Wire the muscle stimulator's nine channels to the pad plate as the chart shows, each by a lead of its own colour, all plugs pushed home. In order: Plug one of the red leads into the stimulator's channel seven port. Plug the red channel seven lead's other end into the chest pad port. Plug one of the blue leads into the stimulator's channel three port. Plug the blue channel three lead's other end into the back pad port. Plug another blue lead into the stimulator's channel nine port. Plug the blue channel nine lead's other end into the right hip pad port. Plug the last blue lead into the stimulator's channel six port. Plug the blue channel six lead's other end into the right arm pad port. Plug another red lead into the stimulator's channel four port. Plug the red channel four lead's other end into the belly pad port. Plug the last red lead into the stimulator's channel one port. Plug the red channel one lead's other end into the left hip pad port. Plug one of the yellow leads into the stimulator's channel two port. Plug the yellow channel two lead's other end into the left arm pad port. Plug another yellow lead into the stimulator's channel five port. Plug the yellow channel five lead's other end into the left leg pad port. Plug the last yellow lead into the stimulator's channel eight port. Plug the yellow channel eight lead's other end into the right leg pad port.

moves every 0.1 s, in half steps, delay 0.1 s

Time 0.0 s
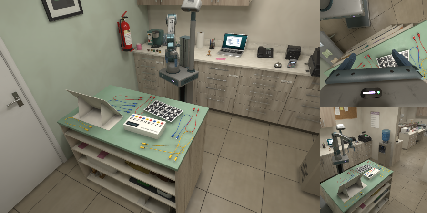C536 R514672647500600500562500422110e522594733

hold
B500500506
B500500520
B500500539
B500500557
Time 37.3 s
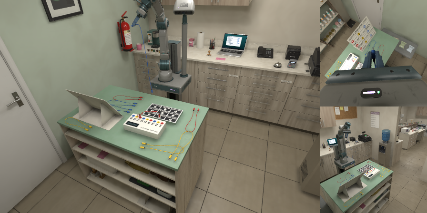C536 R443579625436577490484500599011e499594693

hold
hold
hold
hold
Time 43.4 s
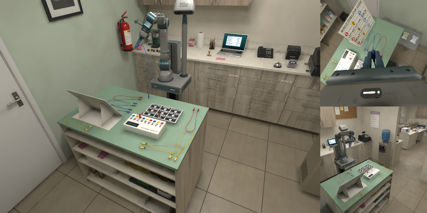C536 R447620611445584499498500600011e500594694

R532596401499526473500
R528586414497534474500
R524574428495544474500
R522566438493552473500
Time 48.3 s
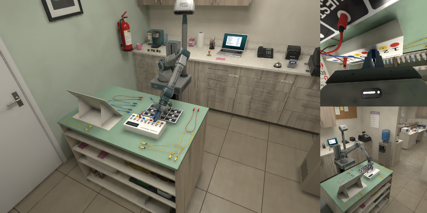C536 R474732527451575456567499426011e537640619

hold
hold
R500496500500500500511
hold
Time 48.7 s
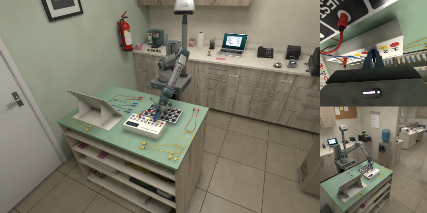C536 R474732527452576456567499426016e536639619

hold
hold
R506484508
R519458520
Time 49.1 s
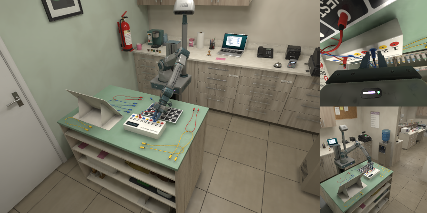C536 R474730527452576456567499426022e537638620

R533430532503496497500
R541412540509488490500
R539406546519478485500
R538406550527468478500
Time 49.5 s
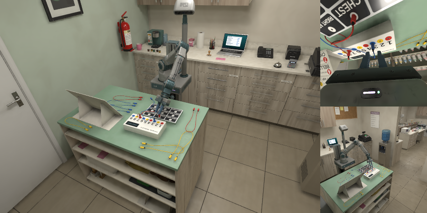C536 R482714534460581457572499431022e533623632

R529424560534464476500
R514450570536460475500
R497484584538460477500
R484510595539460480500
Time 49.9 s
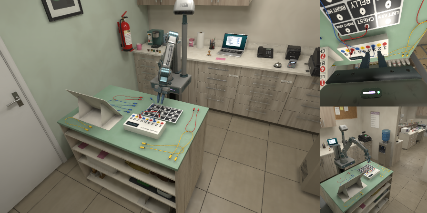C536 R485704548484594469588500452022e514609642

R475526603542460483500
R470532608542460485500
R469534612543460487500
R468534614544460492500
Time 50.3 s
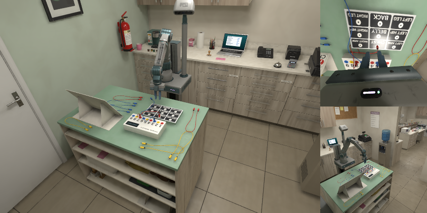C536 R480709569499600494597500477022e503606645

R469534612545462496503
R469534610544462498500e494508486
R471534604546462500500
R472534592545460502500
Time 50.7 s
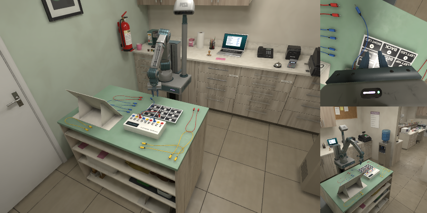C536 R475716591499597523600500504025e501607644

R475536580544460506500
R477538575543462510500
R476552578540464513500
R474572586537464515500
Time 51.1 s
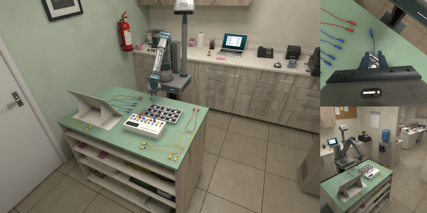C536 R470724607485586548595500530025e503611637

R474584584536466514500
R480580571533468516500
R488560544523476513500
R494530521
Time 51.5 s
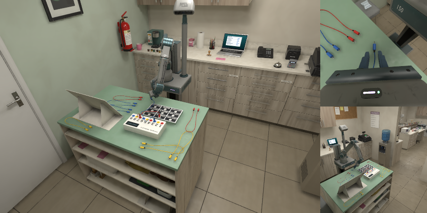C536 R467739621465572561587500550025e509621625

hold
R498498501500500500500
hold
R499502502
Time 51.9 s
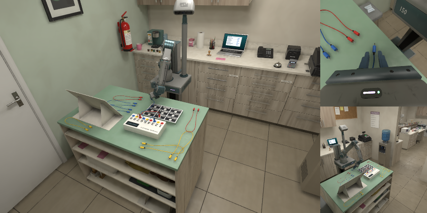C536 R466740622464571561586500551025e509622625

R492510514
R484520529
R480524534500498500500
R484526529
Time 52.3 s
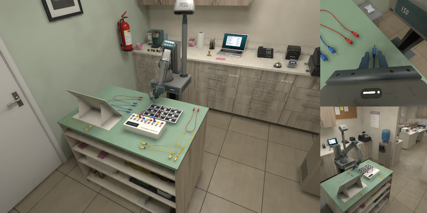C536 R464743626464571561586500551025e509623624

R491526518
R496526507
R499518502
hold
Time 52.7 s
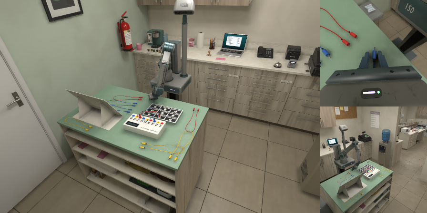C536 R463748628463570561586500552025e508626621

R500502500
R500502500500500500475
hold
hold
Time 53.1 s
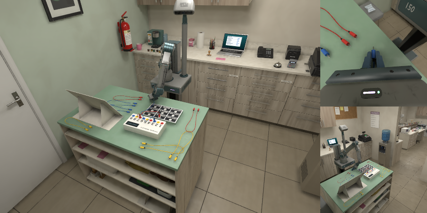C536 R463748628463570561586500552011e508626621

hold
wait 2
R508468488e509478521
R515436475499500498500e507458541
R525420463499496487500
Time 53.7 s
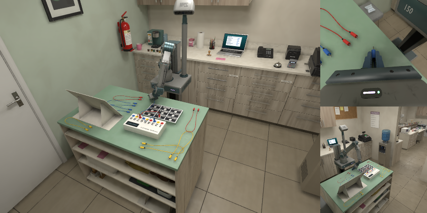C536 R464742626464571560586500552011e509622625

R526430459501490473500
R528444452501484461500
R531454450499480452500
R534456445496476449500
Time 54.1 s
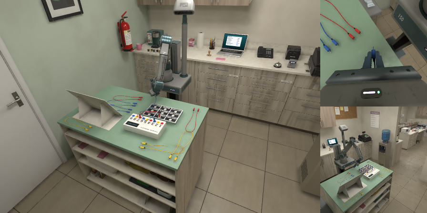C536 R470730617476578557578480560011e503614634

R536454439494476446500
R538452438494476448500
R540452439491476450500
R541452437489474449500
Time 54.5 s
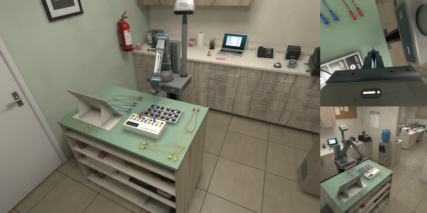C536 R477720604496586550555460573011e496610638

R541452437487474449500
R541454437485474450500
R540454439482474451500
R539460442482474453500
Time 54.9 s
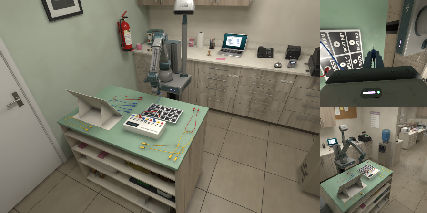C536 R485711592518589542525455585011e490610639

R535468448480474453500
R532486453478474454500
R526506458476474454500
R522534465473474455500e464526473
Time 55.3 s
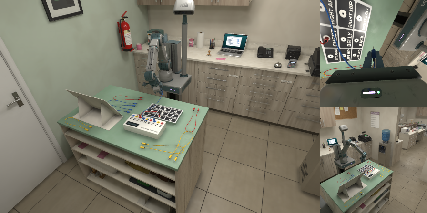C536 R491707582538586534495465594011e484613637

R519558470471476456500
R514576479470476458500
R510580486472478461500
R505570491476484468500
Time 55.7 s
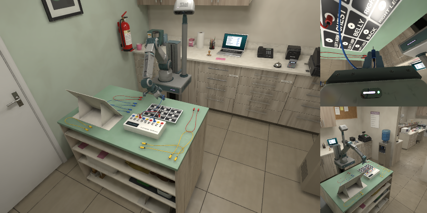C536 R494721577557578525472489596011e474621631

R504558495483490479500
R502552499
R502552499497498497500
R500534500
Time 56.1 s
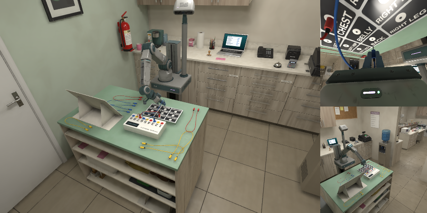C536 R495732576564574522467500595011e468628626

R500514500
hold
hold
hold
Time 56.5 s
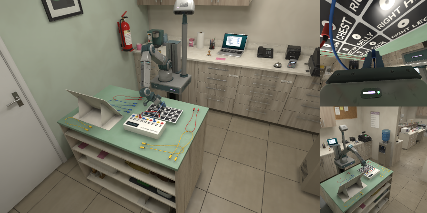C536 R495734576564574522467500594011e467629626

R502508501
R502516501
R502520501
R500514500
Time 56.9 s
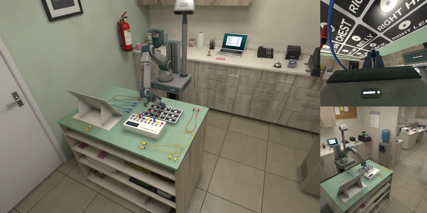C536 R495736576564574522467500594011e467630625

R500512500
R500514500
R500520500
R500526500
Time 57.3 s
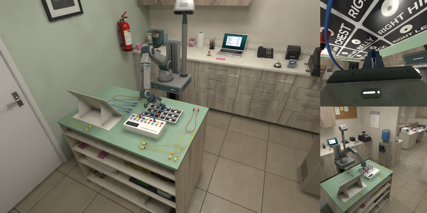C536 R495738576564574522467500594011e466632624

R500524500
R500526500e507510491
R500514500
R500508500
